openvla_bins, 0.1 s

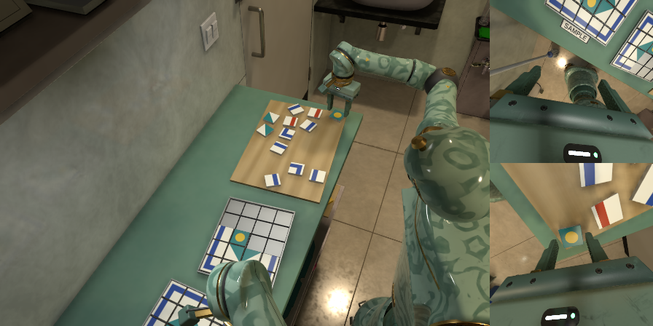R 319 -183 1333, 8 66 75, -78 -43 46, 52. L 8 308 681, 7 65 75, 16 -75 64, 110. Base. Camera 1801, -8 -66 -75

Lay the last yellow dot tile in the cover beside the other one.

129 130 130 128 129 129 121 128 128 128 128 128 128 255 128 128 128
